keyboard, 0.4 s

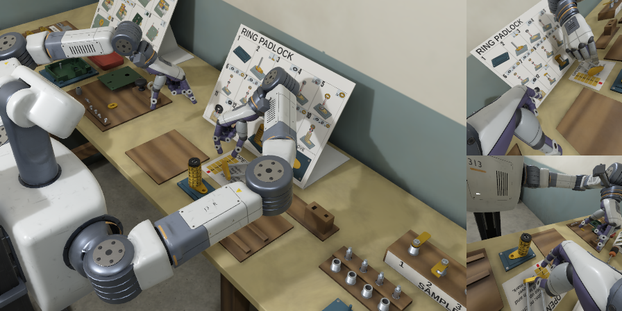R -3 871 1061, -13 95 -28, -96 -5 28, 11, tips 16 28 125, 15 66 126, 7 44 74, -10 40 66, -21 39 60. L -156 844 1237, 4 99 -15, -97 0 -25, 71, tips 15 12 123, 15 -105 124, 6 -44 74, -10 -40 66, -21 -39 59. Base. Camera 952, 1 64 77, 100 -1 0

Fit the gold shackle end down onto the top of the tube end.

R> d1 f2 s5 k6 e33 j2 x1
